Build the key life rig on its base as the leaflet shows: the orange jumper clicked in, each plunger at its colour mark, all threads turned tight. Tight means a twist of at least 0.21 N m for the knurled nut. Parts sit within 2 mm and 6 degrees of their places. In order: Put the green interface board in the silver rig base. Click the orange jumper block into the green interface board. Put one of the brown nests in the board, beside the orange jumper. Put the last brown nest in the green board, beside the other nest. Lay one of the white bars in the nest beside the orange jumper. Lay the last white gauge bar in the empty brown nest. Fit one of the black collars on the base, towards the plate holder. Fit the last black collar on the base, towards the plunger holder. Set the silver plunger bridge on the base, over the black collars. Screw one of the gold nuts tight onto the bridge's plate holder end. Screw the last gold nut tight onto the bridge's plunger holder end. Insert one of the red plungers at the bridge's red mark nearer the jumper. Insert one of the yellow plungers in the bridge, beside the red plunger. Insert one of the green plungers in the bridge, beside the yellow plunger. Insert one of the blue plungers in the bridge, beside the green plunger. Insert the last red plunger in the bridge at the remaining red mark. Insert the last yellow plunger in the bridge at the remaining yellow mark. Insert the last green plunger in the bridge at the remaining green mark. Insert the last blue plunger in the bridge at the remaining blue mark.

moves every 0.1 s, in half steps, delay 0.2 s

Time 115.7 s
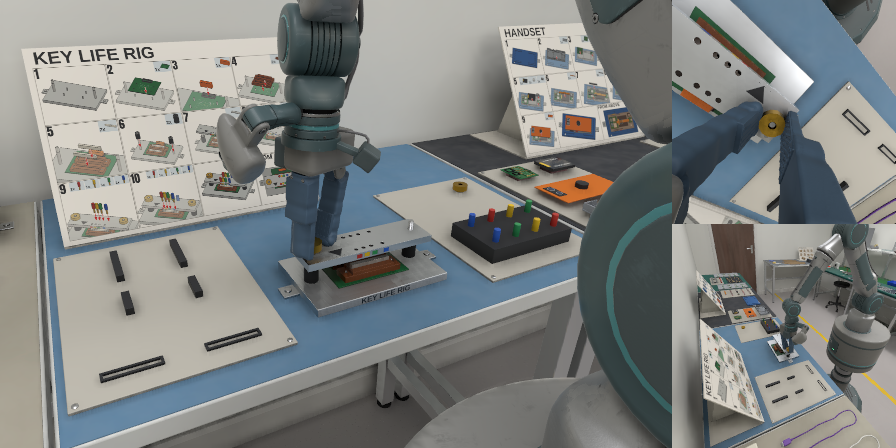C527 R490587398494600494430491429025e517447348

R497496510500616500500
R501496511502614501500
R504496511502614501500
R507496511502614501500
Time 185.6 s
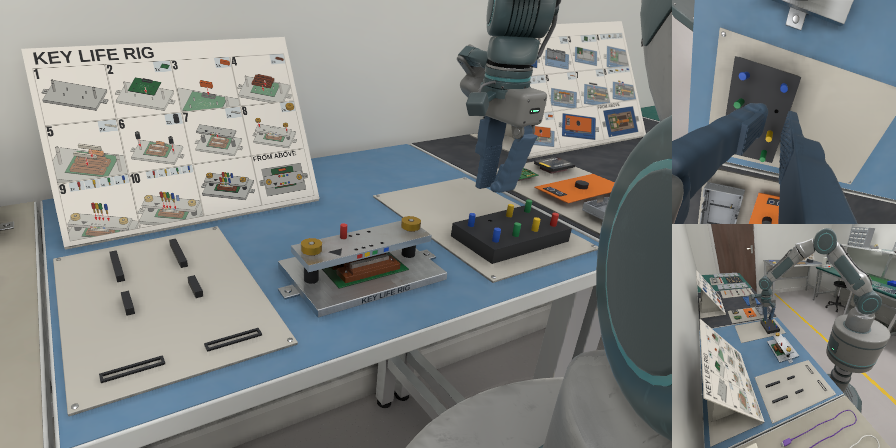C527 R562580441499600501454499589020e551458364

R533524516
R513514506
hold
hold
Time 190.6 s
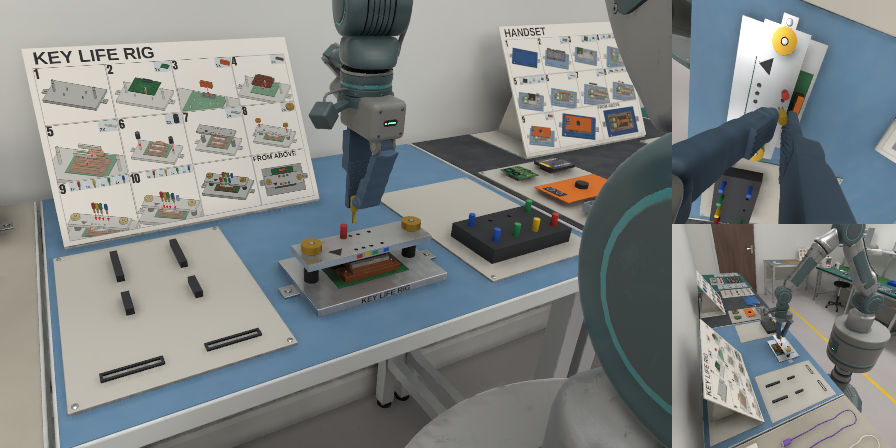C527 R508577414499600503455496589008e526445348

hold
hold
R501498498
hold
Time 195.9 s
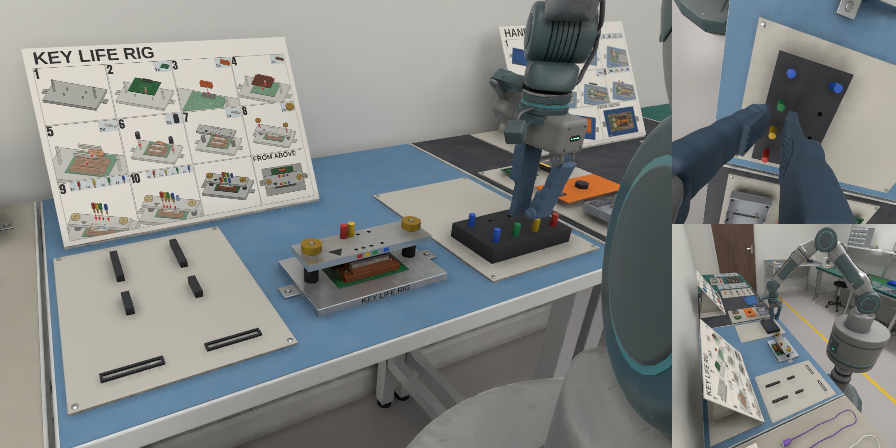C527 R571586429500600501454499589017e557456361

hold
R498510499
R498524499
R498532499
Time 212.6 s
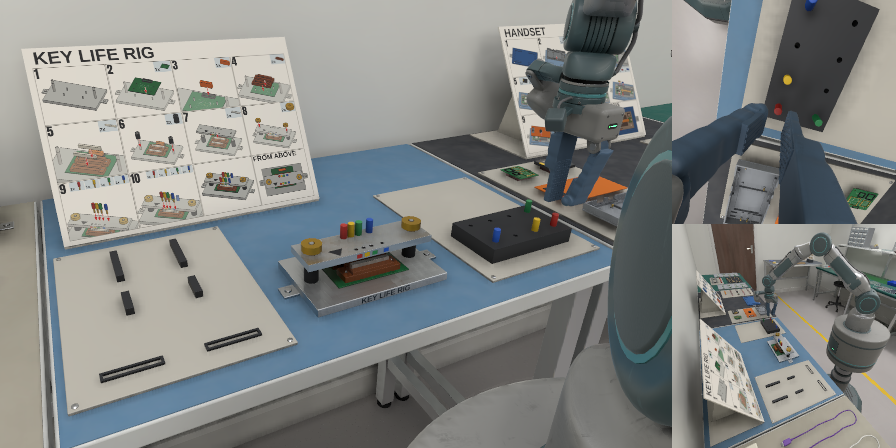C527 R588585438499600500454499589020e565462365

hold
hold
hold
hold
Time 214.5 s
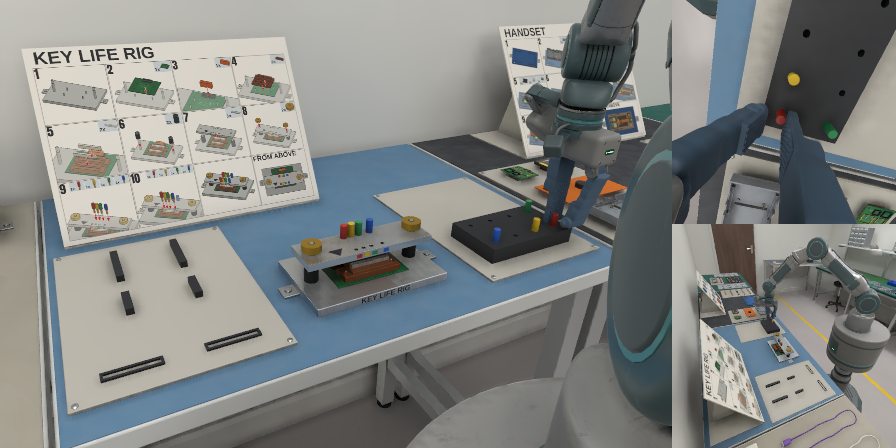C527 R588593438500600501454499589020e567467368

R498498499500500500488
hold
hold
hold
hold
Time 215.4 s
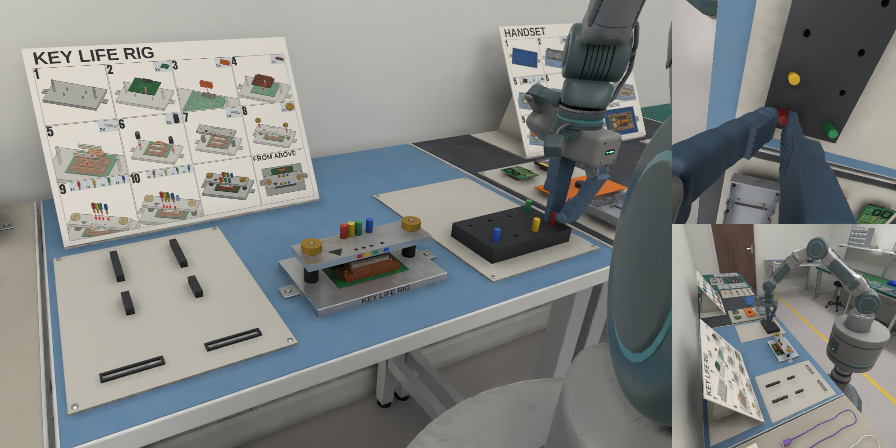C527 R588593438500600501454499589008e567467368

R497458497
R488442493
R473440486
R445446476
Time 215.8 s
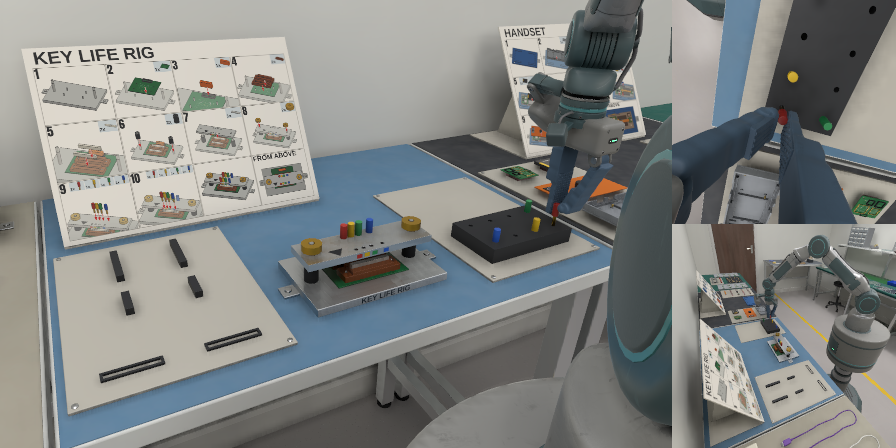C527 R589589438500600501454499589008e566465366

R418456465
R403468458
R400478455502500501500
R399486457
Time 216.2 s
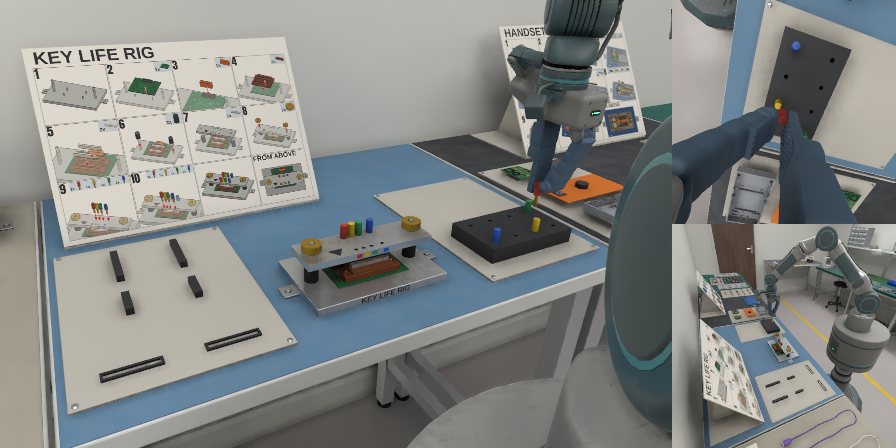C527 R575578432500600501454499589008e560455360

R397488455
R397492455
R397494455500500503500
R397496455
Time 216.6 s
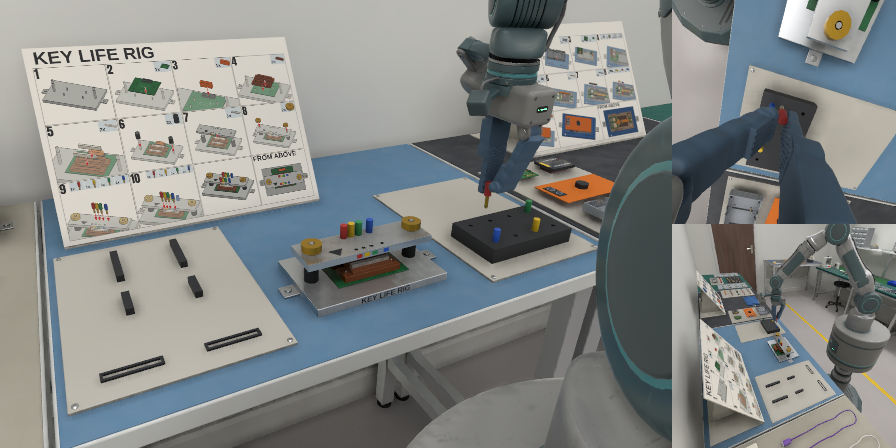C527 R556575424500600502454498589008e549447352

R397498455
R397502455500500503500
R399504457
R402508456
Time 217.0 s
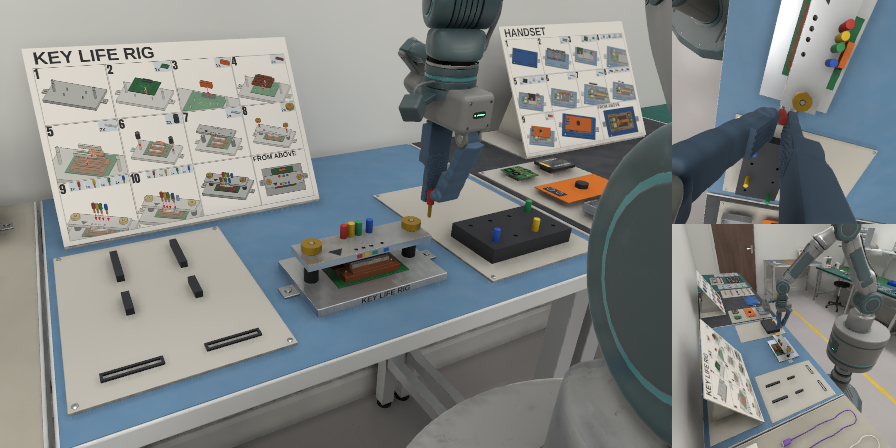C527 R531575414499600503454497589008e539443347

R411514461
R437520472502498501500
R467524484
R489516494500500503500
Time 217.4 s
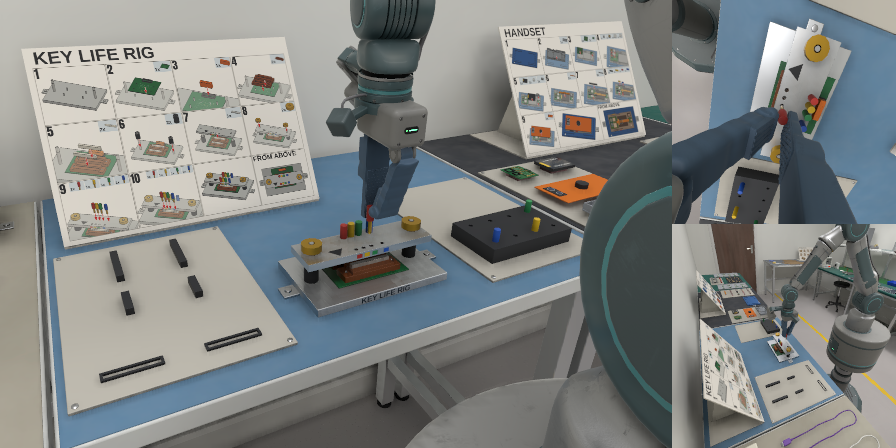C527 R511578406499600503454497589008e529441343

R498506499
R501498498
hold
hold
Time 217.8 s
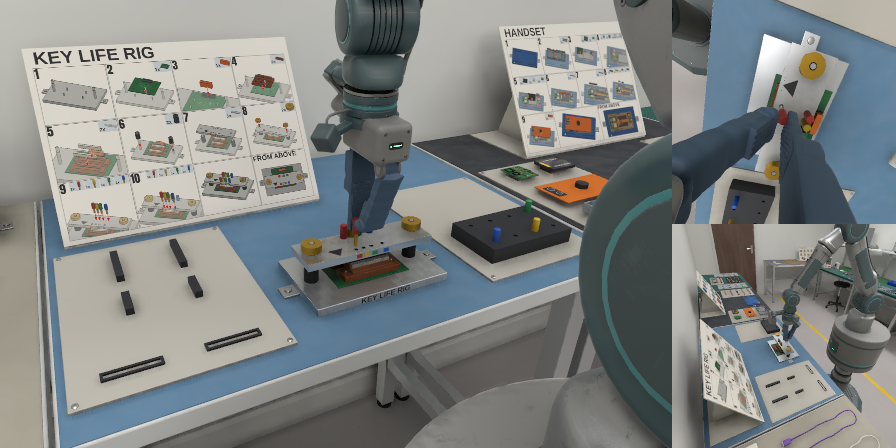C527 R508581405498600504454496589008e526443345

hold
R503498500
R504498498
hold
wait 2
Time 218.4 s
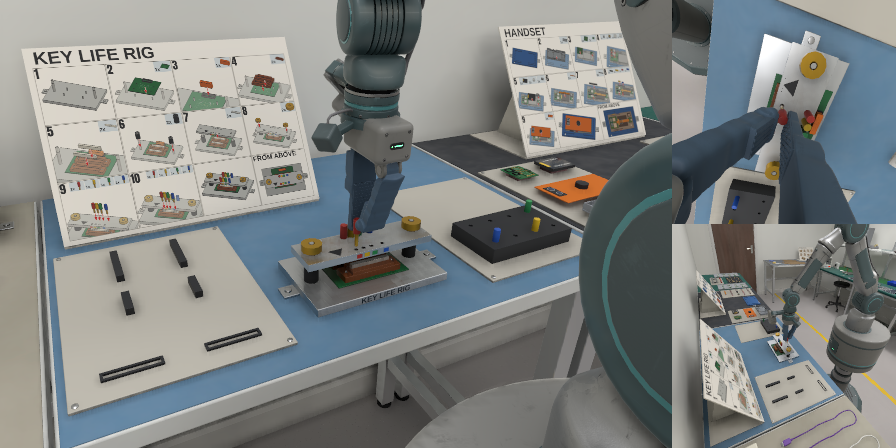C527 R509581405498600504454496589008e527443345

R500500500
R500504500503500500500
R501508498
R501508498502500501500
R501504498
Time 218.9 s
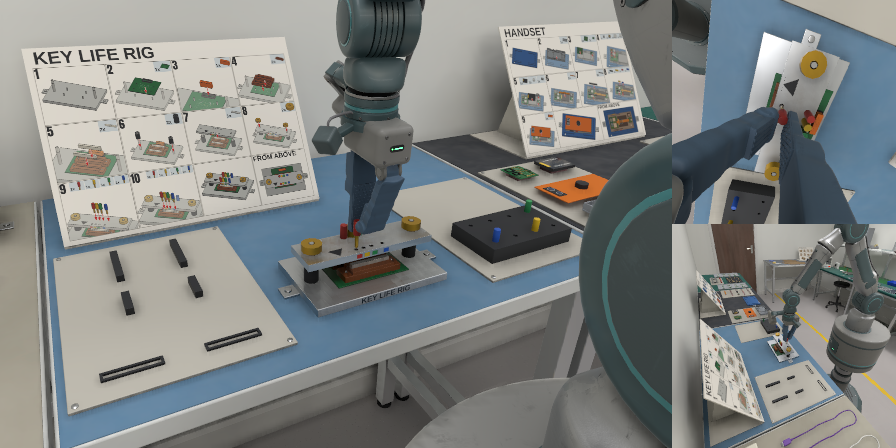C527 R509581405498600504454495589008e526443345

hold
hold
R501506498
R501514498
R501516498
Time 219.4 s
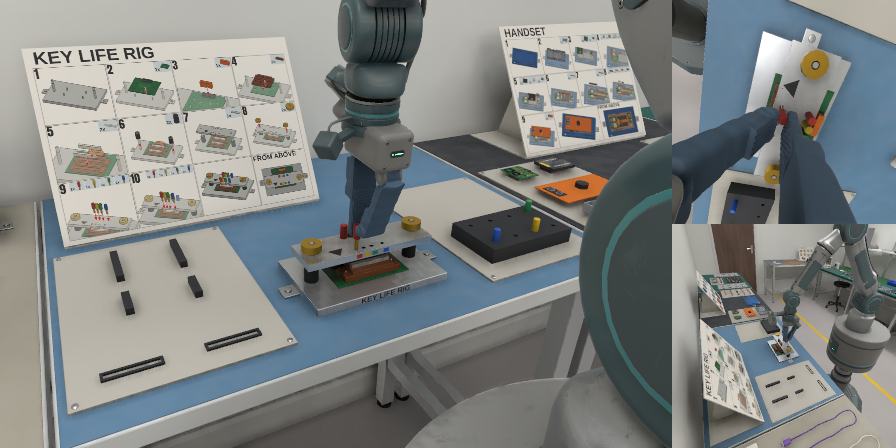C527 R509583405498600505454494589008e526443346

R501512498
R501506498
R501502498500500500509
hold
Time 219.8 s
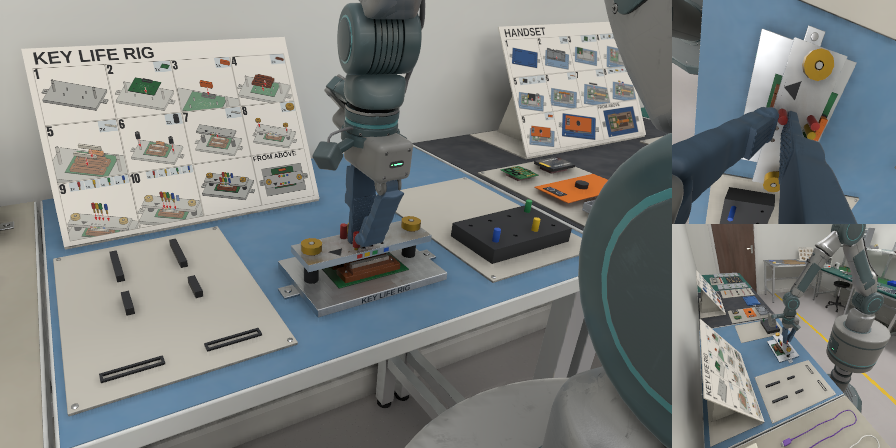C527 R509586405498600505454495589008e526445348

hold
hold
hold
hold
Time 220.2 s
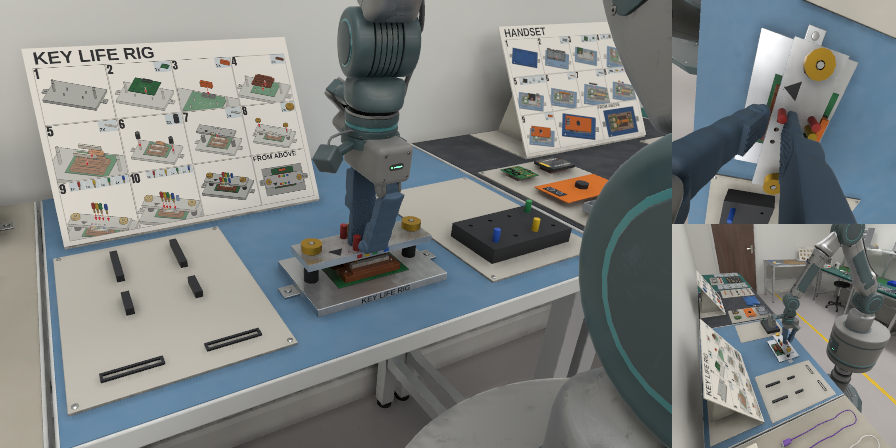C527 R509587405498600505454495589017e526445348

R500480497
R502462501
R519456508
R541462516
R570474528
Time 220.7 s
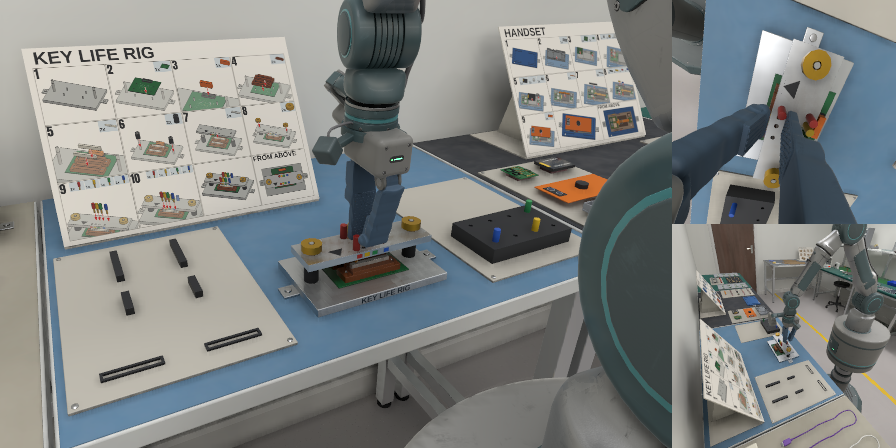C527 R509583405498600505454495589017e526444346

R589484536498500499500
R599494539
R599496539498500499500
R601498538498502499500
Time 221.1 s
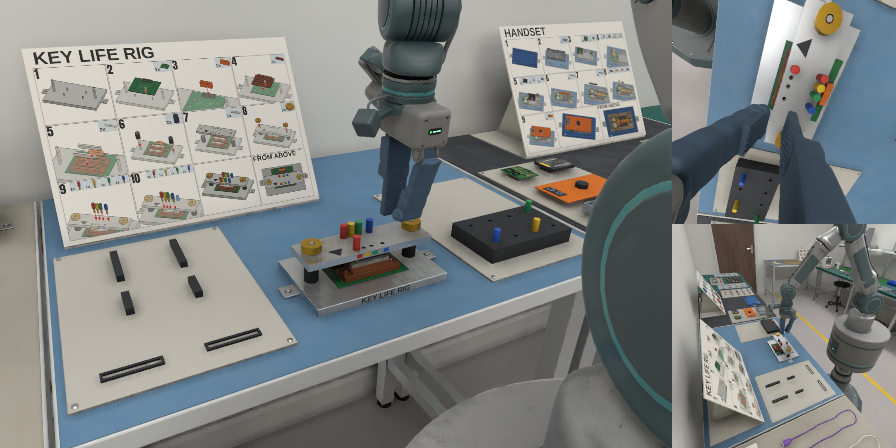C527 R522577411498600504454495589017e534442345

R599502539498502496500
R599504539498500496500
R599506539
R599508539500500497500
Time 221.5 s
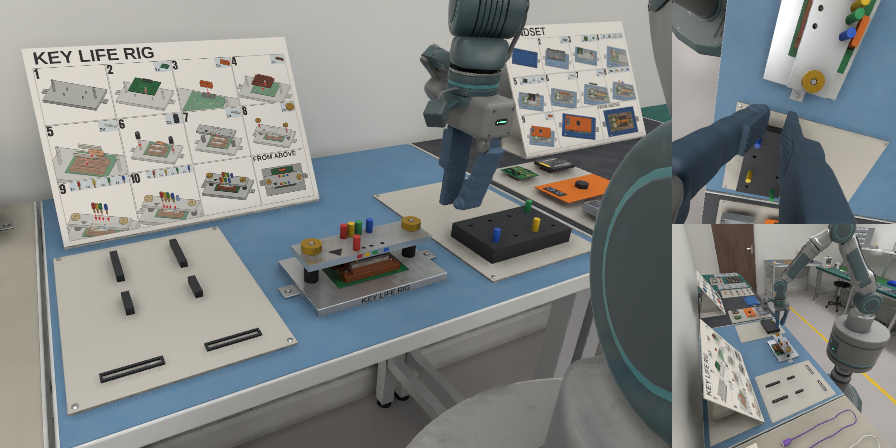C527 R541577418498600503455496589017e544446351

R598512538
R592518536498500499500
R584522532
R561526523500500497500
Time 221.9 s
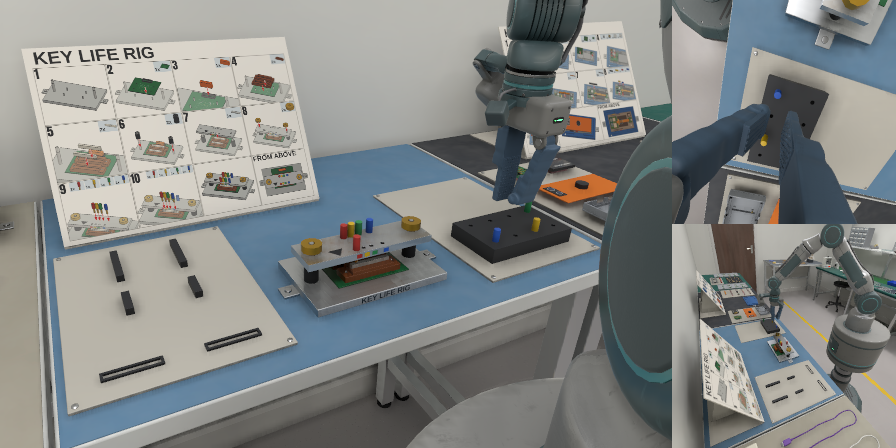C527 R565580428499600501454498589017e554452357

R536524513
R512514504
hold
R498498499
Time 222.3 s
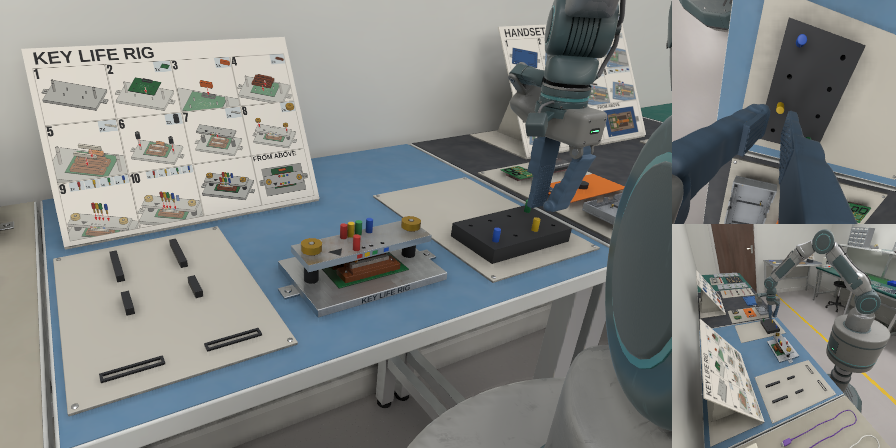C527 R579585433499600500454500589017e561459363

hold
R498500499
R497510497
R495524496
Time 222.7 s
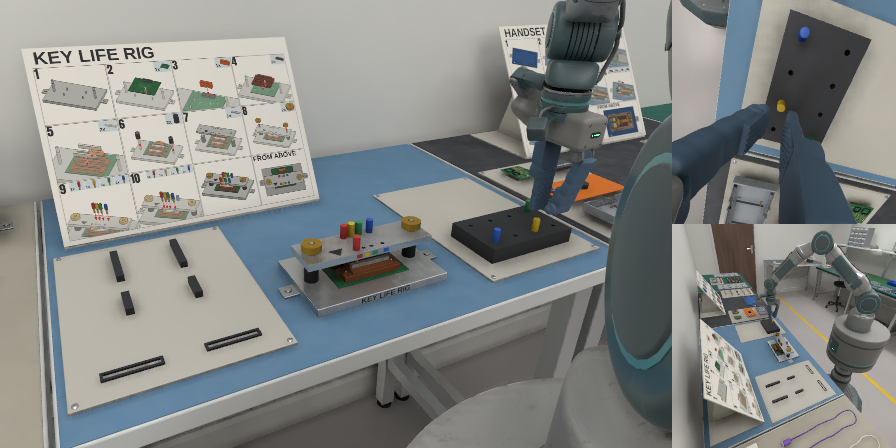C527 R580586434500600500454500589017e562460364

R497530497
R500528497
R501514496
R499502494
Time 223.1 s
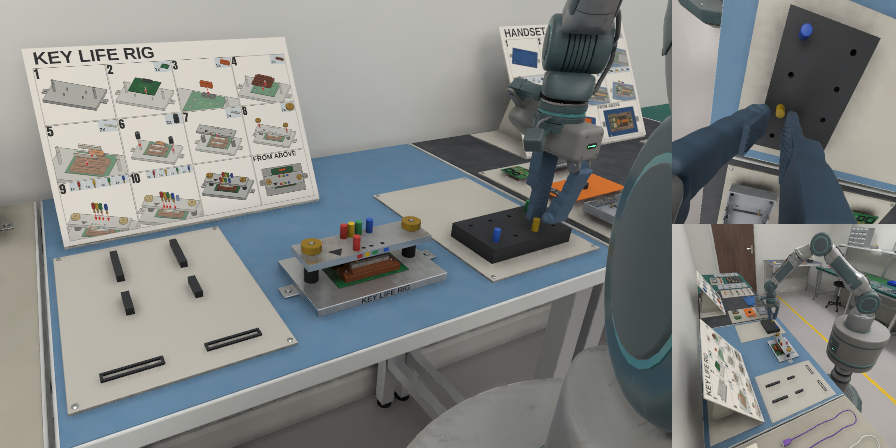C527 R580591434500600500454500589017e562462366

hold
hold
R498498499500500500490
hold
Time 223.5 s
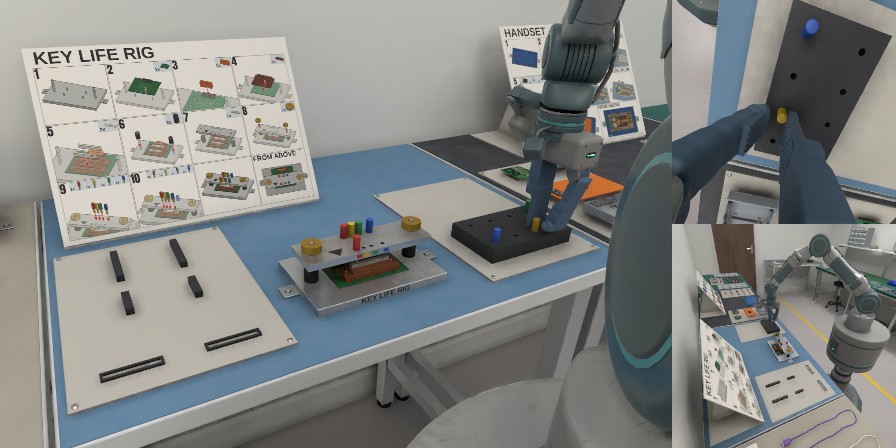C527 R580593433500600500454500589017e562463366

hold
hold
hold
hold
hold
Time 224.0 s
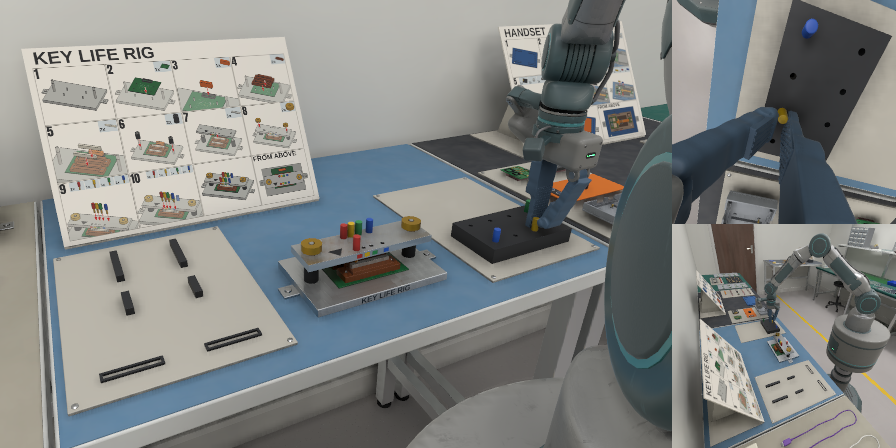C527 R580593433500600500454500589009e562463366

hold
hold
hold
R495496496
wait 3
R500478497
R495460496
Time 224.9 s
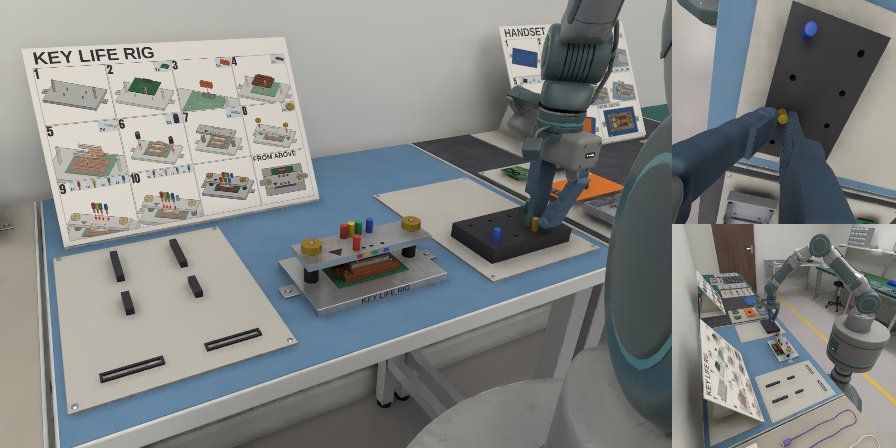C527 R579593433500600500454500589009e562463366

R483450492
R466452485
R438458475
R414466464
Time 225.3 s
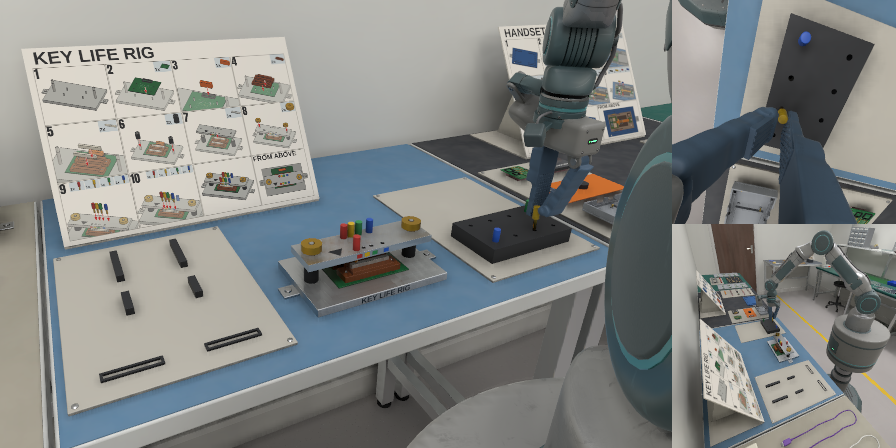C527 R579588433500600501454499589009e561459363

R402472459502500501500
R400476458
R400480458
R399482457
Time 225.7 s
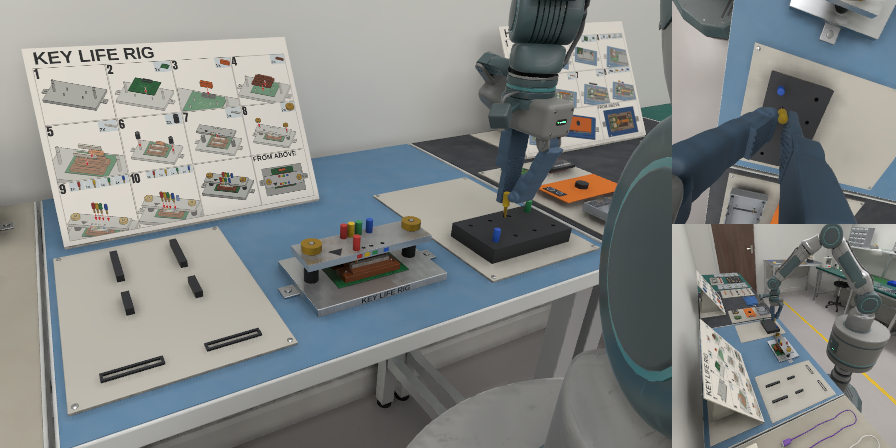C527 R562580426500600501454499589009e552450356

R399484457500500503500
R400484458
R400488458502500501500
R400494458502500501500
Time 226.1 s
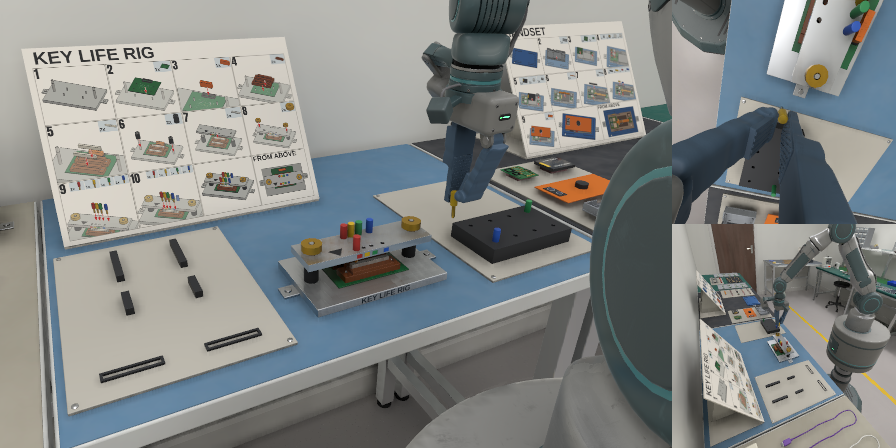C527 R540576418500600502454498589009e541444349

R402502459
R412512462500500503500
R443524475
R474530487
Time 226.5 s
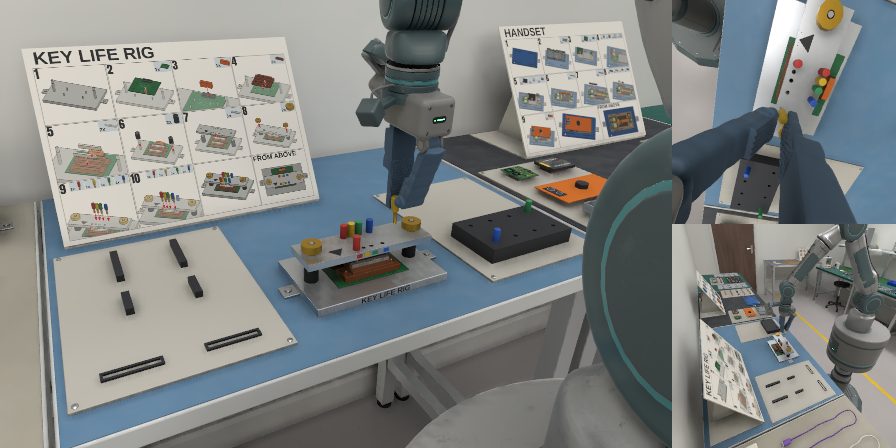C527 R519575409500600503454497589009e532441343

R493520497
hold
hold
hold
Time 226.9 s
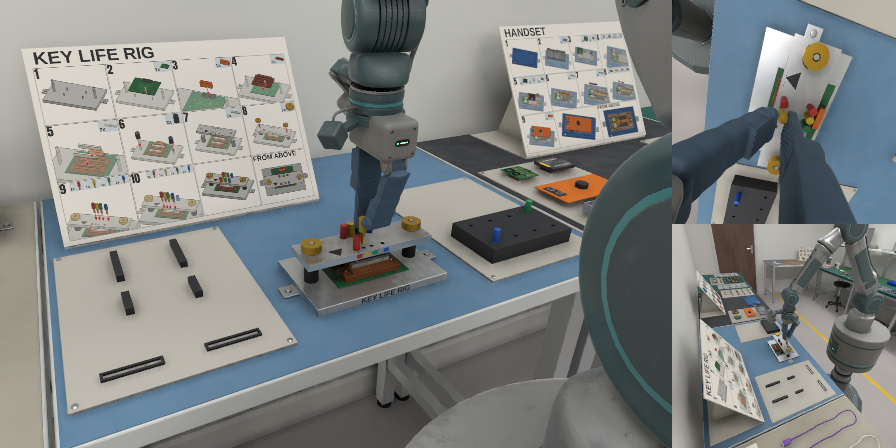C527 R511581406499600503454497589009e527443345

hold
R501498498
R504498498
R504500498
hold
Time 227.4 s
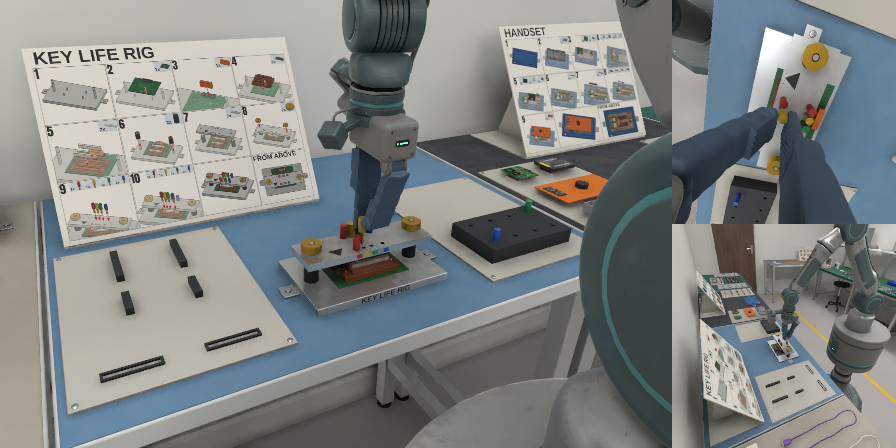C527 R511581406498600503454496589009e527443345

R501498498
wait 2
R503500500498500506500
R503504500497498510500
R503508500498500509500
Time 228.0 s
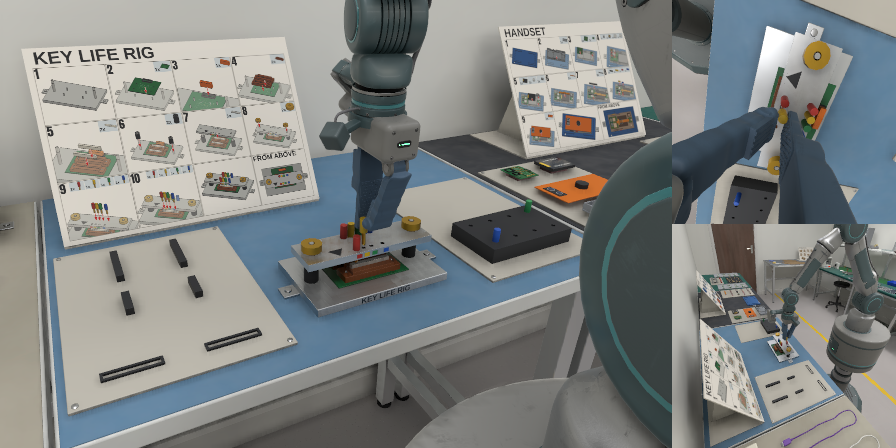C527 R511581406498600503454496589009e527443345

R501510498
hold
hold
hold
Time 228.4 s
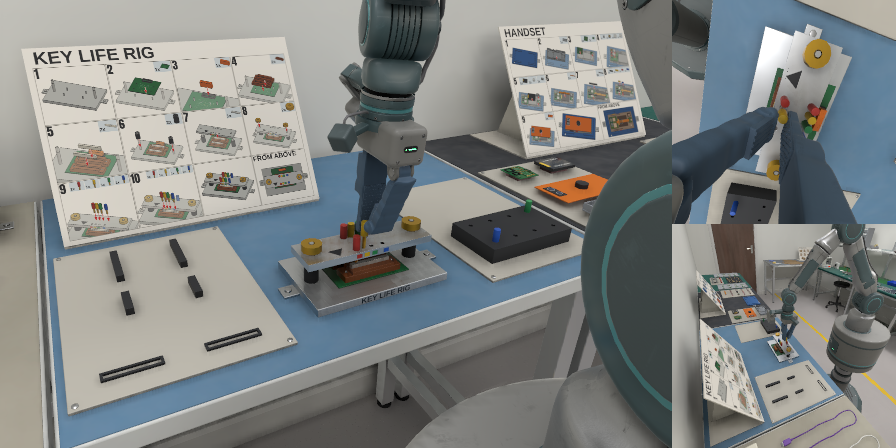C527 R511583406493600502455495589009e529444347

hold
R501506498
R501514498
R501516498
R501512498
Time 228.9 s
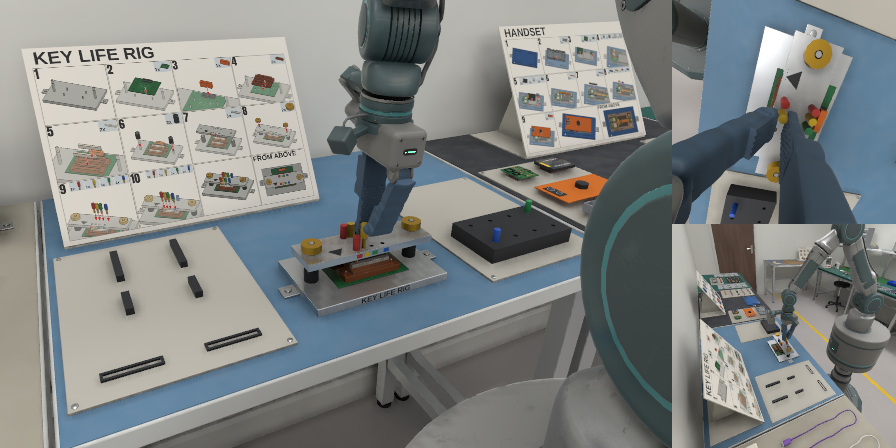C527 R511583406493600502455495589009e529444348

R501506498
R501502498500500500508
hold
hold
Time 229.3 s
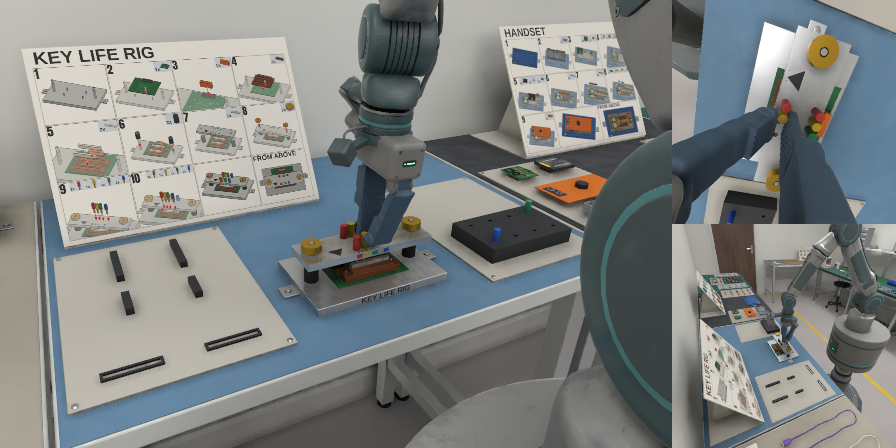C527 R511587406493600502455495589009e528446350

hold
hold
hold
R500480500
R500464503
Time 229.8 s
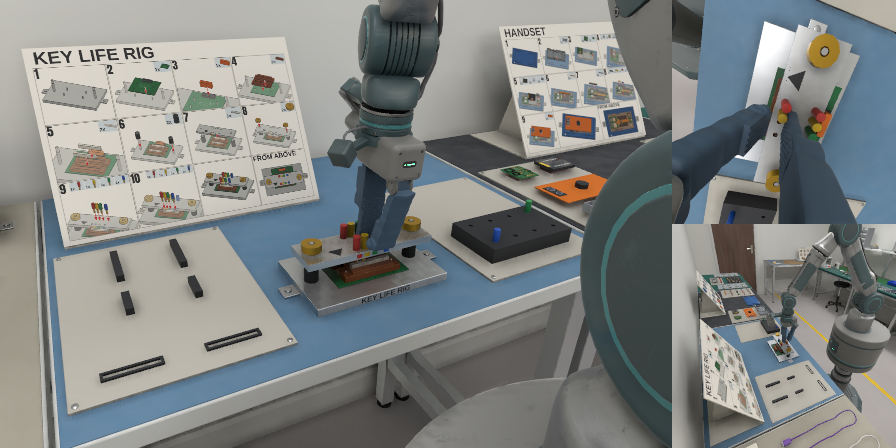C527 R511587406493600502455495589017e528446350

R514458509
R532462518500500500503
R559472535
R578484547500500497500
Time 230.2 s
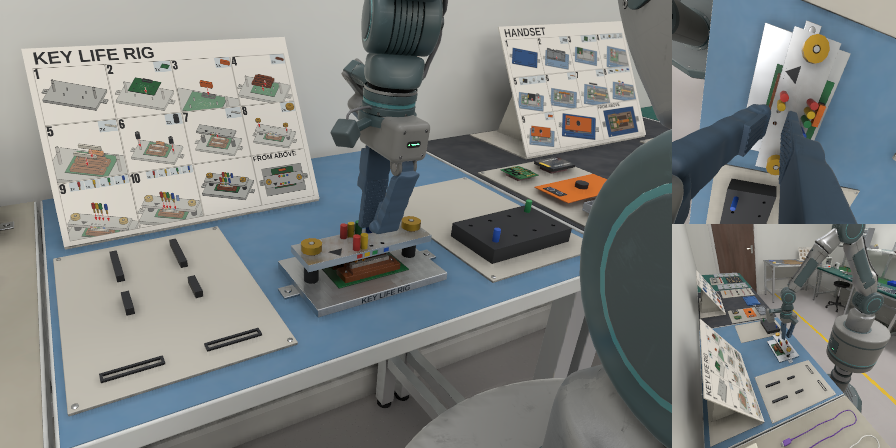C527 R513580408493600502454495589017e530444347

R587494552
R588496553500500497500
R588496553500500497500
R588500553501500496500
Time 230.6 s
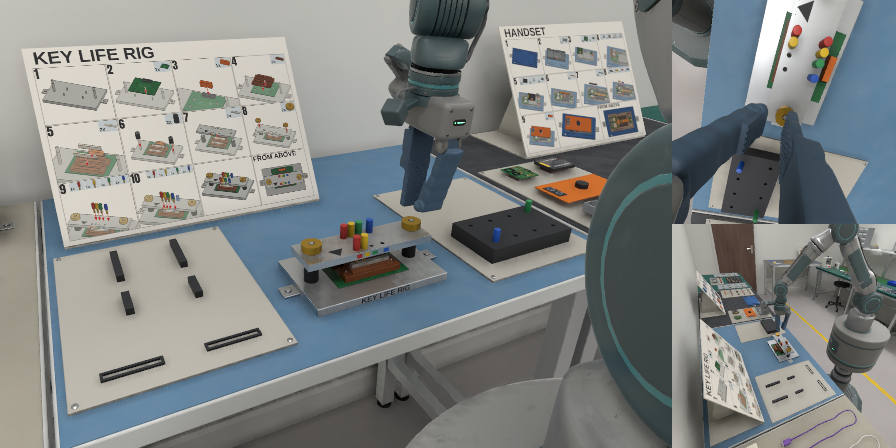C527 R527577417494600501454496589020e537445350

R588502553501500496500
R588502553501500496500
R587504552501500496500
R587506552501500496500
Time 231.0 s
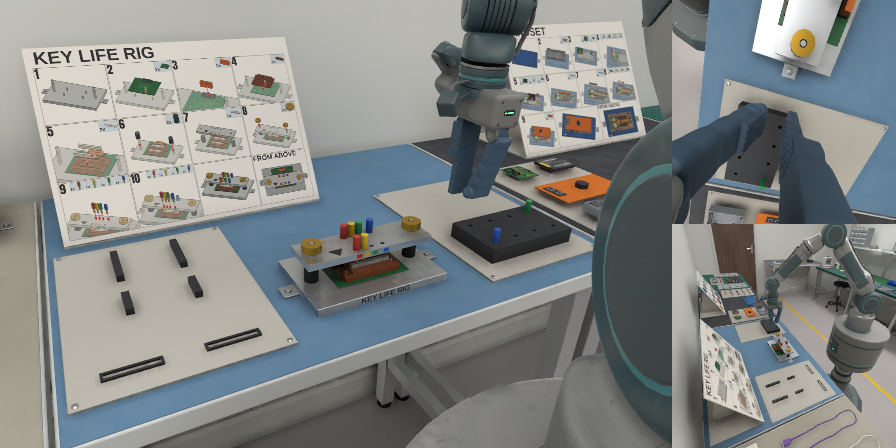C527 R549578430496600501454498589020e546450356

R587510552501500496500
R584512552501500496500
R581516550
R573520543
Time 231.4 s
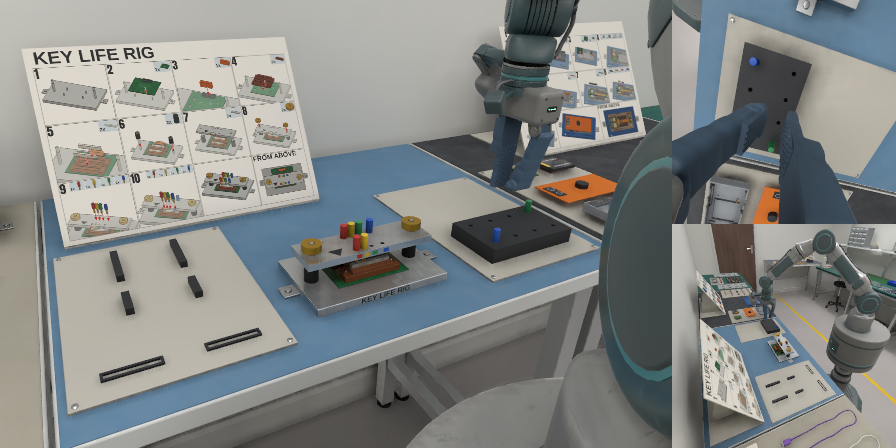C527 R568580441498600500454499589020e554458364

R552524532
R529524518501500496500
R511514506
R500502500501500498500
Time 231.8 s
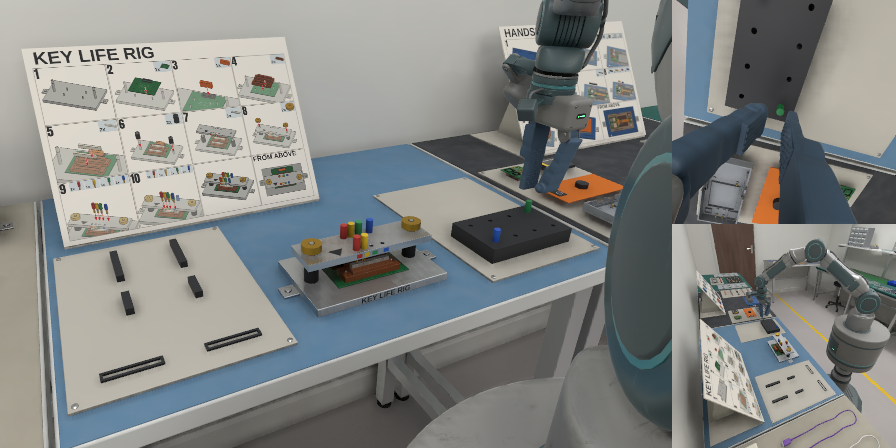C527 R581584449499600500454499589020e562469371

hold
hold
hold
hold
R497496497
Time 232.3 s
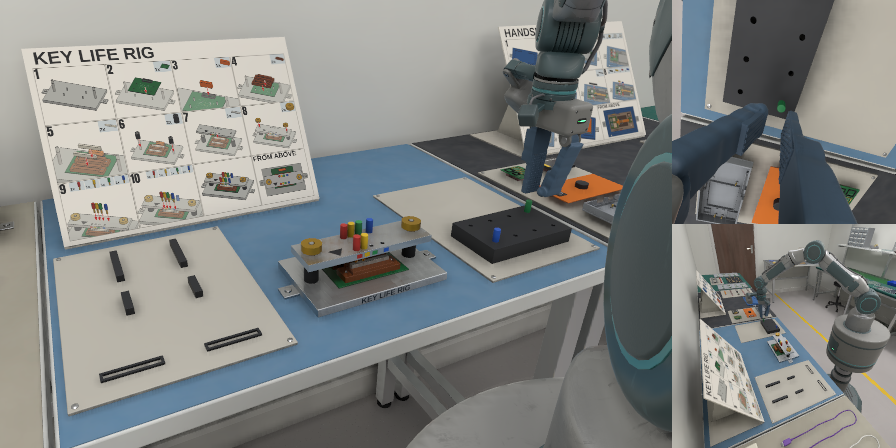C527 R582586450500600500454500589020e563471372

R494496498
hold
hold
hold
R500510497
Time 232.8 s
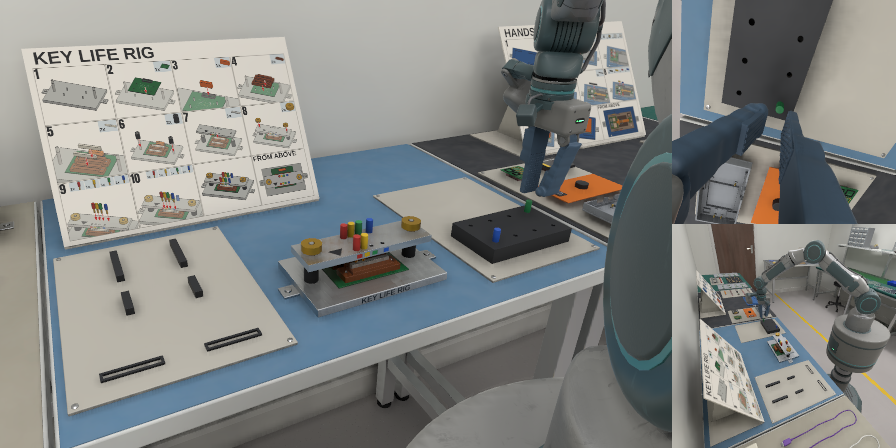C527 R582586451500600500454500589020e563471372

R501524496
R500532497
R500528497
R498514496
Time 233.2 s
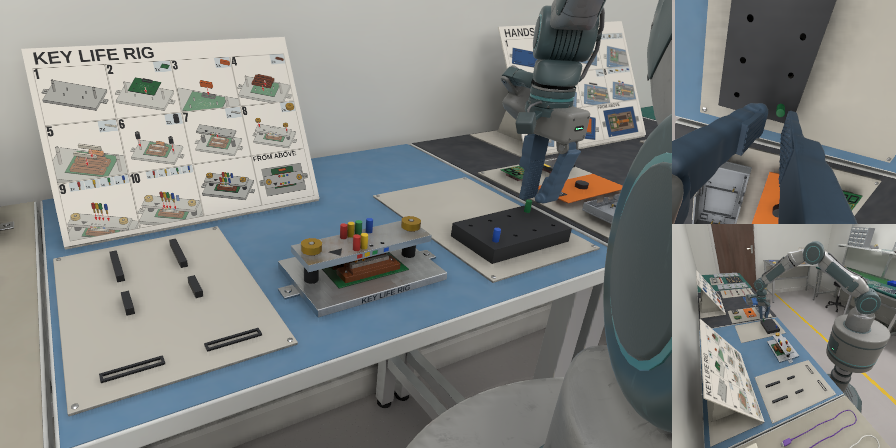C527 R582590450500600500454500589020e563472373

R499502494
hold
hold
R500498497500500500488
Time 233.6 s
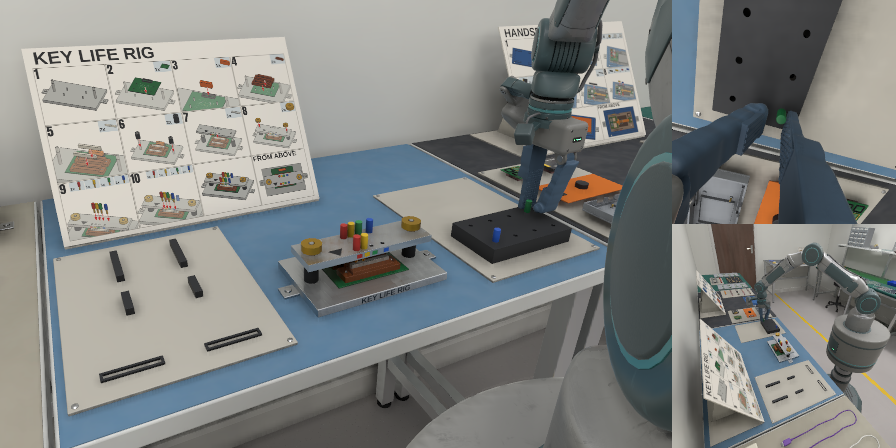C527 R582593450500600500454500589020e563474374

hold
hold
hold
R497496497
hold
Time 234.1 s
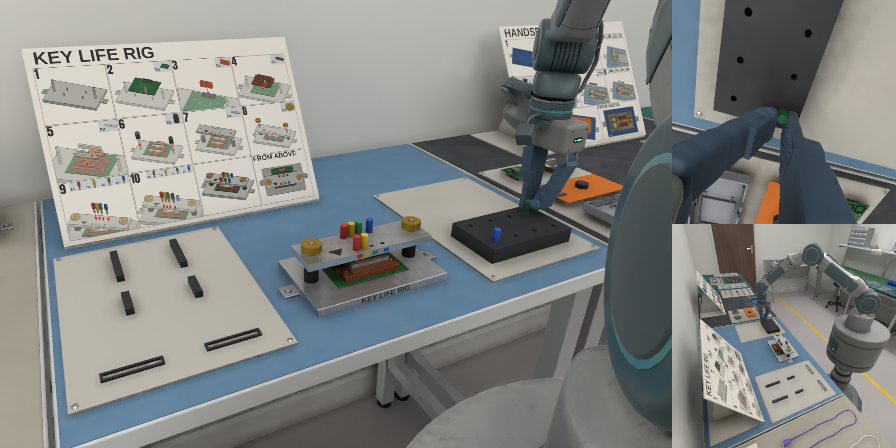C527 R582593450500600500454500589009e563474374

R498496499500500500497
hold
hold
R498480496
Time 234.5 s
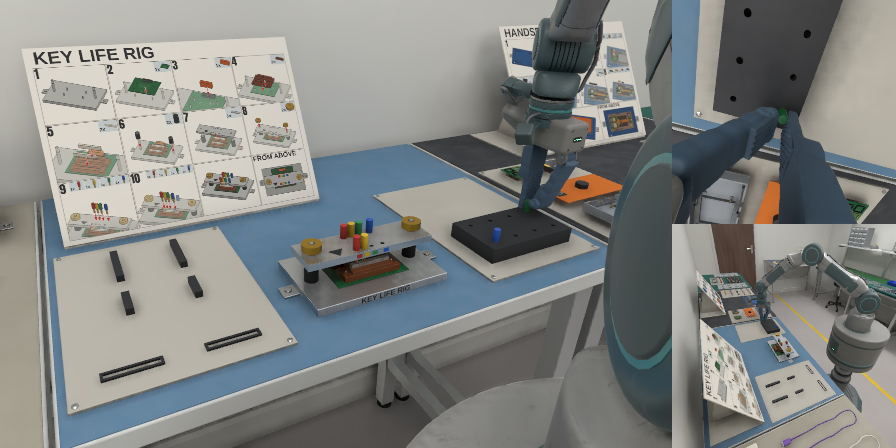C527 R582593450500600500454500589008e563474374

R497462495
R488452490
R473452483
R447458467
